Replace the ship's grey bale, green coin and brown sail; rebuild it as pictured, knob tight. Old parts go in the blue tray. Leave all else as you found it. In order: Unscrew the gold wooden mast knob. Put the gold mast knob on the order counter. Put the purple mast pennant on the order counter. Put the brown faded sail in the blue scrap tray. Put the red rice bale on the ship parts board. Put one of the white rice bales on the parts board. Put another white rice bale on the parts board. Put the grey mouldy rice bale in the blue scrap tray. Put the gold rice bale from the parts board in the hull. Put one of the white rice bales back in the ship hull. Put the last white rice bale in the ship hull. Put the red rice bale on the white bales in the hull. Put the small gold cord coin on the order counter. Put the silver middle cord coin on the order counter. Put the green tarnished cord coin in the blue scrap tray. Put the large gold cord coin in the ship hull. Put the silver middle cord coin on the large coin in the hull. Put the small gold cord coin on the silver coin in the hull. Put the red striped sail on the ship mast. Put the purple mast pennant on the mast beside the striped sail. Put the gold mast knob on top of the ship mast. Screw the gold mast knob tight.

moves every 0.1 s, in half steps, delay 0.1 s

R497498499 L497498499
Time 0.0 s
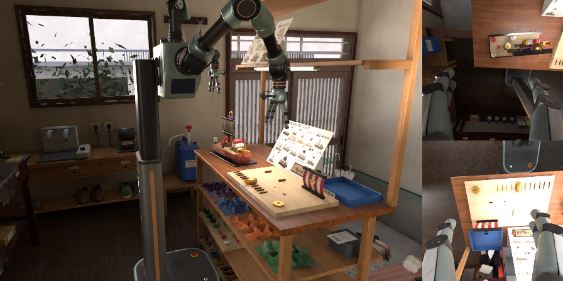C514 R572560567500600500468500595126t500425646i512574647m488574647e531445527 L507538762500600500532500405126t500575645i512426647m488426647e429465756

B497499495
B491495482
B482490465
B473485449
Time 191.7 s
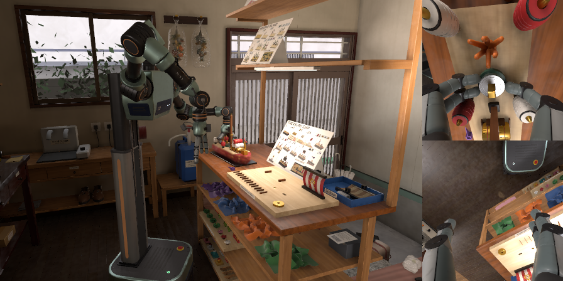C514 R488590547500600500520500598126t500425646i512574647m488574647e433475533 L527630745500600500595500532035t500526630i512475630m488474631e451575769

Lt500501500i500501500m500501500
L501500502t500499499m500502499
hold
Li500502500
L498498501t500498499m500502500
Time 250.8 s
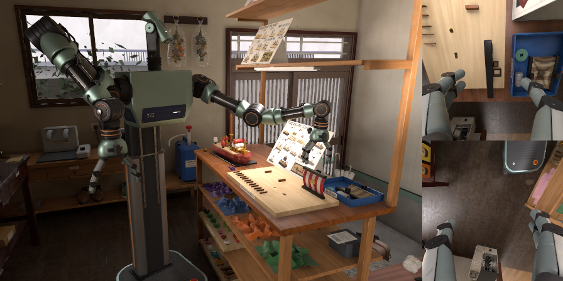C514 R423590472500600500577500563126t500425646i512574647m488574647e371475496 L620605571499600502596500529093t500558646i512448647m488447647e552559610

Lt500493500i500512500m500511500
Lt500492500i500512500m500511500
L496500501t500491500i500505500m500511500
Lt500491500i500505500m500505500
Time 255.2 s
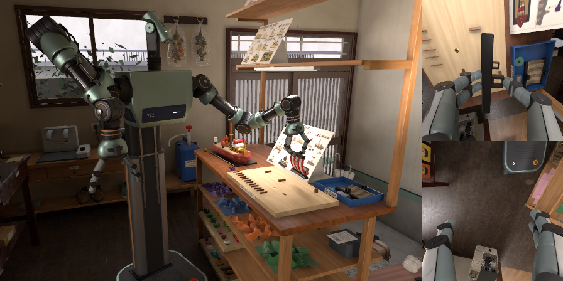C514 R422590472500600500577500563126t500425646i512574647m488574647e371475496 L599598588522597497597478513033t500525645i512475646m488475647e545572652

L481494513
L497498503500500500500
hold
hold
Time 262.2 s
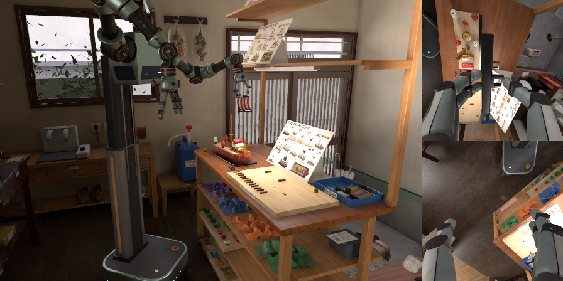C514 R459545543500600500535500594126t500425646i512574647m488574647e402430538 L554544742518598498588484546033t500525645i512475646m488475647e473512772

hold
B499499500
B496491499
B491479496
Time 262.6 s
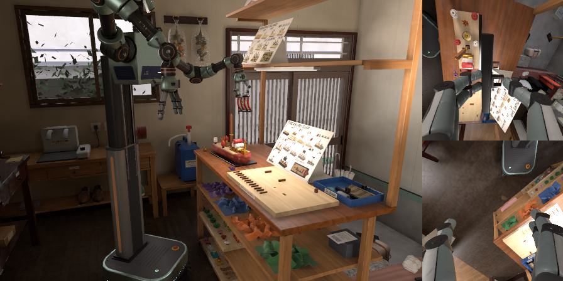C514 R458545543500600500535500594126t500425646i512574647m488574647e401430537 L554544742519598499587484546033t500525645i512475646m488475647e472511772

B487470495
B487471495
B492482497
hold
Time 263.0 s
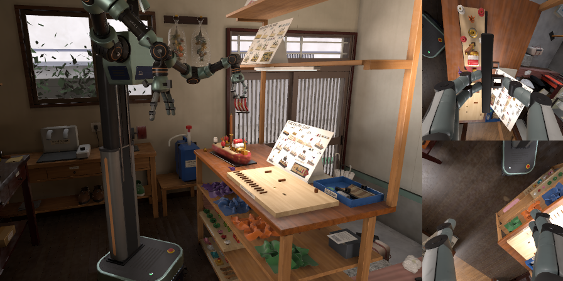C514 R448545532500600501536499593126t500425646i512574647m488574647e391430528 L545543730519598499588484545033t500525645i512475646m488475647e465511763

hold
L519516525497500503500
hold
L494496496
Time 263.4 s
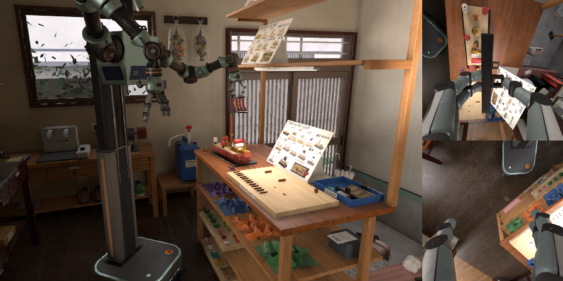C514 R449544534499600500536500593126t500425646i512574647m488574647e392429529 L547545732518598498588485545033t500525645i512475646m488475647e466512762

hold
L483486487
hold
hold
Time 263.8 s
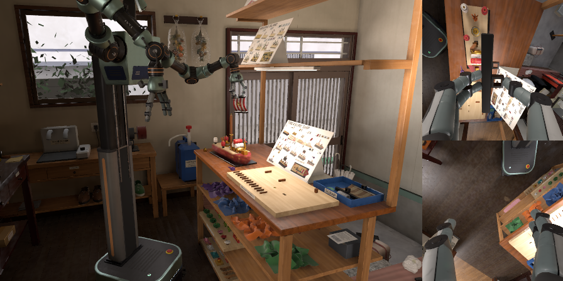C514 R447545532500600501537499593126t500425646i512574647m488574647e391430529 L545544730519598499588484544033t500525645i512475646m488475647e466512762

hold
L487494506500500506500
L466482499500500513500
L446472495502500518500
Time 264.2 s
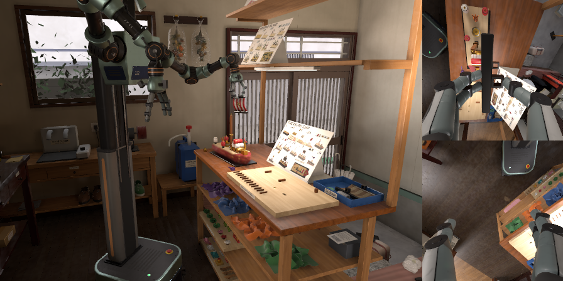C514 R449545534500600500536500593126t500425646i512574647m488574647e392430529 L544544731515599498589487545033t500525645i512475646m488475647e466510763

L437474494503502520500
L446486495502502518500t500484495m500514495
L463502498501500515500
L481508500
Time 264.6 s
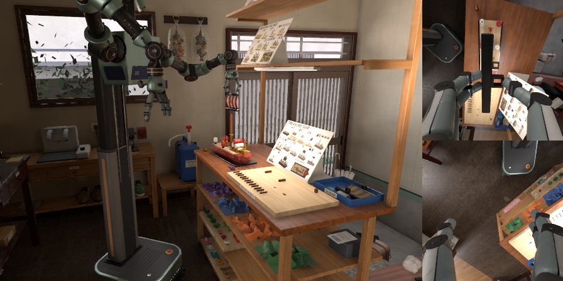C514 R448545533500600500536500593126t500425646i512574647m488574647e391430529 L533540730502600500590498544033t500525645i512475646m488475646e465508765

L492504503
hold
hold
L496496499500500500500
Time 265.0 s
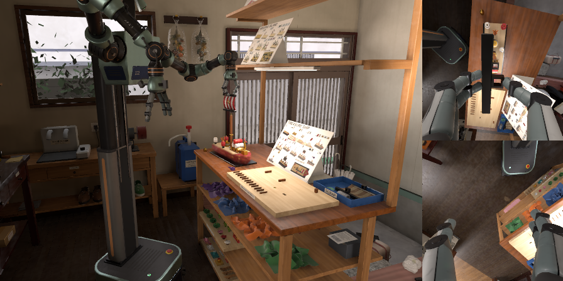C514 R448545533500600500536500593126t500425646i512574647m488574647e392430529 L532541730500600500590500544033t500525645i512475646m488475646e465507765

hold
L495504504501498502500
L494518508503494501500
L492526509504494501500
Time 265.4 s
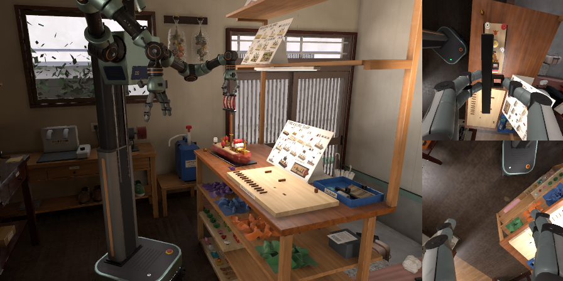C514 R448545533500600500536500593126t500425646i512574647m488574647e392430529 L532542730499600500589501545033t500525645i512475646m488475646e464508765

L494526506
L494522502
L496518499
L497516499
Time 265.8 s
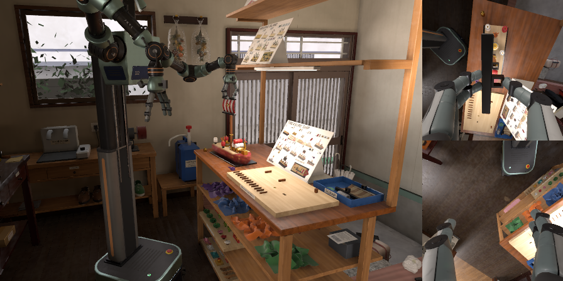C514 R448545533500600500536500593126t500425646i512574647m488574647e392430529 L531547731499600502588500547033t500525645i512475646m488475646e463510765

L497516499
L498526501
L496542501
L496552501
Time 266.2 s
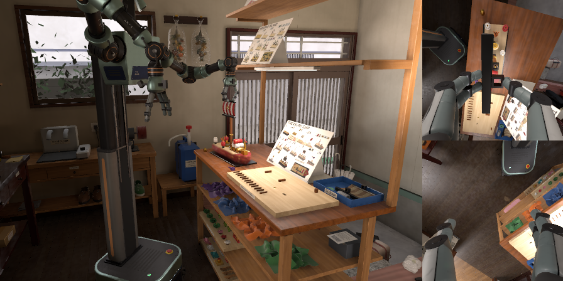C514 R448545533500600500536500593126t500425646i512574647m488574647e392430529 L531553731499600502588500547033t500525645i512475646m488476646e462513764

L496550499
L496536499
hold
L498502501
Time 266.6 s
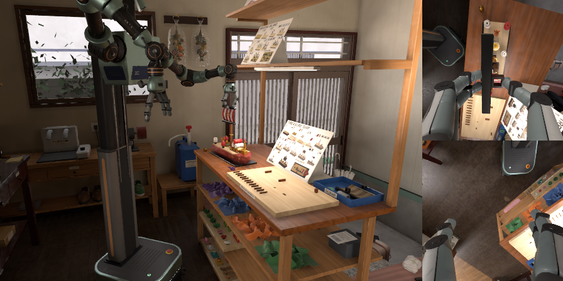C514 R448545533500600500536500593126t500425646i512574647m488574647e392430529 L531562731499600502588500547033t500525645i512475646m488476646e460517763

hold
hold
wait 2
L497498499
hold
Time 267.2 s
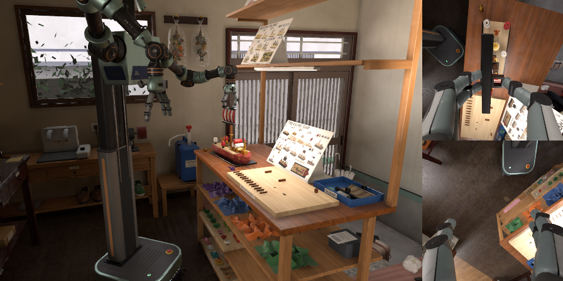C514 R448545533500600500536500593126t500425646i512574647m488574647e392430529 L531562731499600502588500547033t500525645i512475646m488476646e460517763

hold
L496496499
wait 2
L496520501499498498500
L497540503
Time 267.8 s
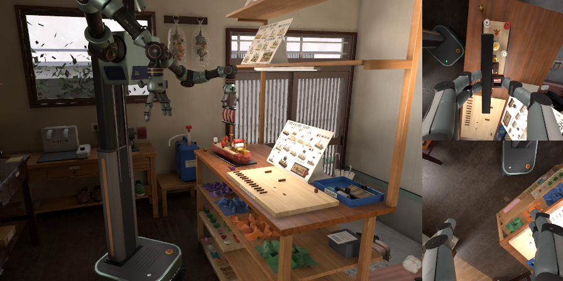C514 R448545533500600500536500593126t500425646i512574647m488574647e392430529 L531563731499600502588500547033t500525645i512475646m488476646e460518763

L497548503
L499538503499498498500
L498528501
L496518501
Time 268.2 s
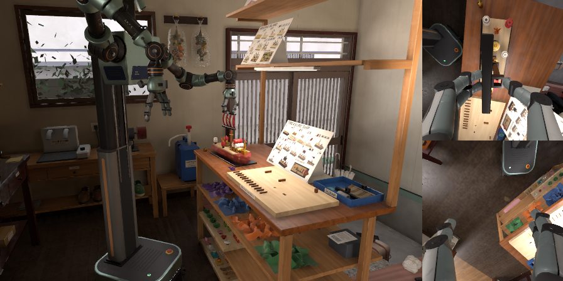C514 R448545533500600500536500593126t500425646i512574647m488574647e392430529 L531572731500600501588499548033t500525645i512475646m488476646e458522761

L496522499500504500500
L497528499500506500500
L498532501500506500500
L498528501
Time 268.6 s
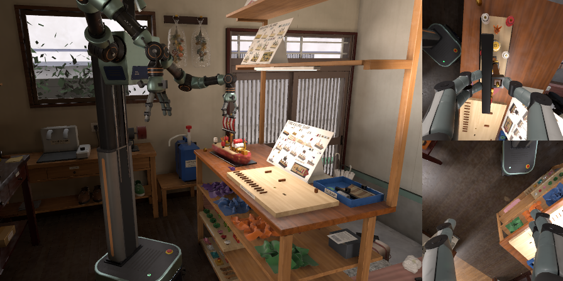C514 R448545533500600500536500593126t500425646i512574647m488574647e392430529 L531578731500600501589499546033t500525645i512475646m488476646e457525759

L496516501499502498500
hold
L496500501
hold
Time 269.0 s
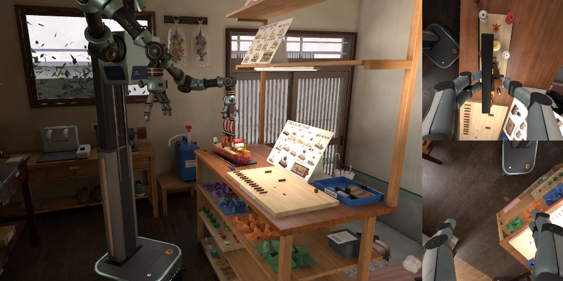C514 R448545533500600500536500593126t500425646i512574647m488574647e392430529 L531581731501600501590499545033t500526645i512475646m488476646e456526758

Lt500488497i500510498m500510498
Lt500496499i500504499m500503499
Lt500501500i500499500m500499500
Lt500502500i500498500m500498500
Lt500503500i500497500m500497500
Lt500504500i500496500m500496500
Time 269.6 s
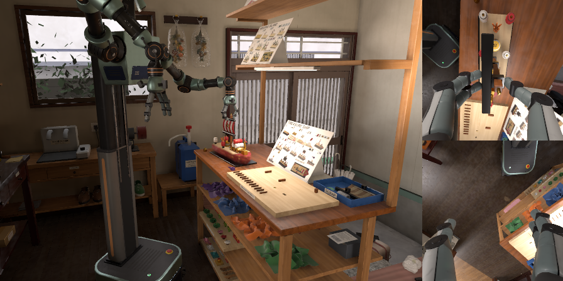C514 R448545533500600500536500593126t500425646i512574647m488574647e392430529 L531581731501600501590499545038t500528646i512473646m488473646e456526758

Lt500507500i500493500m500493500
hold
hold
hold
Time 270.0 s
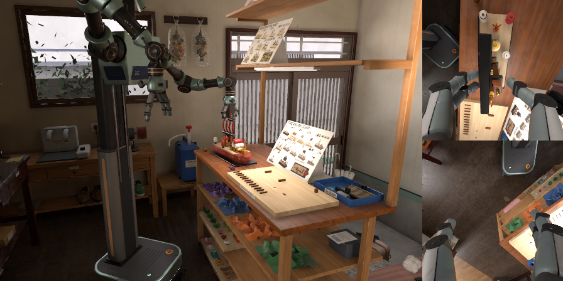C514 R448545533500600500536500593126t500425646i512574647m488574647e392430529 L531581731501600501590499545051t500535646i512467646m488467646e456526758

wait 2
L498494501
L498474501
L497454499
L501448496501500502500
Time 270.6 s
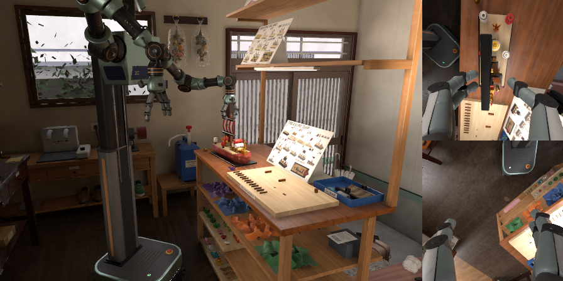C514 R448545533500600500536500593126t500425646i512574647m488574647e392430529 L531576731501600501590499545051t500535645i512466646m488467646e457523760

L504456488
L516484467501500502500
L525514443501500504500
L526536421501500504500
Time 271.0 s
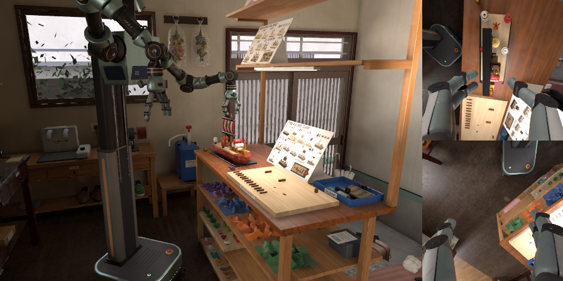C514 R448544533500600500536500593126t500425646i512574647m488574647e392430529 L535573725499600501590501545051t500535645i512466646m488466646e462530751

L521548413503500503500
L512558410
L505562414501500502500
L498568418
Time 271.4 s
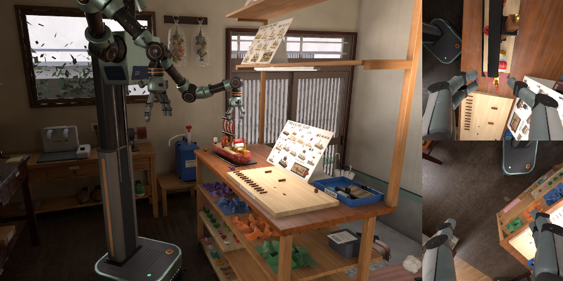C514 R448545533500600500536500593126t500425646i512574647m488574647e391430529 L538585706496600502589503545051t500535645i512466646m488466646e465542728

L493572422
L488576426
L486578427
L483578432
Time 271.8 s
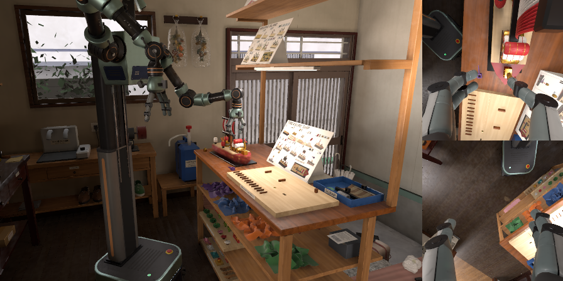C514 R448545533500600500536500593126t500425646i512574647m488574647e391430529 L536601690496600502590503544051t500535645i512466646m488466646e462547712

L482578434499500498500
L479582437499500496500
L478584442
L478586448497500497500
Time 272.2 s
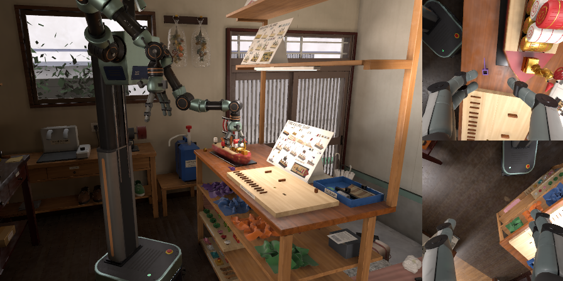C514 R448545533500600500536500593126t500425646i512574647m488574647e391430529 L532619677497600502590502544051t500535645i512466646m488466646e459550700

L485582456496500495500
L490568472
L493552485499502496500
L497526497
